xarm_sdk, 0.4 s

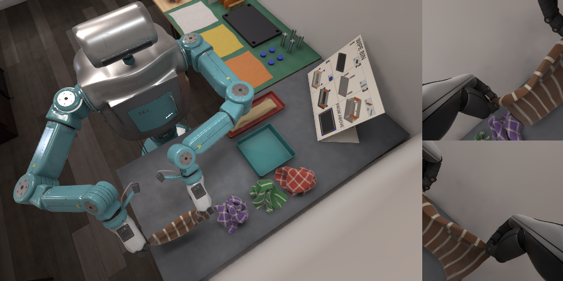R 607 -233 1001, 12 0 -99, 99 1 12, 0, tips 14 43 122, 18 55 125, 5 53 123. L 607 -24 981, 12 0 -99, -99 -1 -12, 0, tips 16 -48 122, 23 -54 126, 4 -47 122. Base. Camera 757 -40 1781, -40 19 -90, 51 86 -5
right.set_servo_cartesian([606.9, -233.4, 1001.4, 173.1, -0.2, 90.4])
right.set_gripper_position(0)
right.move_thumb(13.7, 43.0, 122.3)
right.move_index(17.9, 55.1, 124.9)
right.move_middle(4.7, 53.3, 123.0)
left.set_servo_cartesian([606.7, -23.8, 980.8, -173.2, -0.1, -89.5])
left.set_gripper_position(0)
left.move_thumb(15.6, -48.4, 121.6)
left.move_index(22.9, -54.3, 125.8)
left.move_middle(4.0, -47.3, 121.9)
base.move(0.0, 0.0, 0.0)

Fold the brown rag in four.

right.set_servo_cartesian([554.7, -232.0, 1009.7, 174.5, -0.1, 90.4])
right.move_thumb(18.0, 62.7, 113.3)
right.move_index(19.4, 38.6, 117.8)
right.move_middle(4.9, 49.4, 121.1)
left.set_servo_cartesian([554.8, -22.5, 989.7, -174.6, -0.1, -89.5])
left.move_thumb(17.8, -65.3, 113.1)
left.move_index(19.4, -36.1, 117.6)
left.move_middle(4.4, -46.3, 121.3)
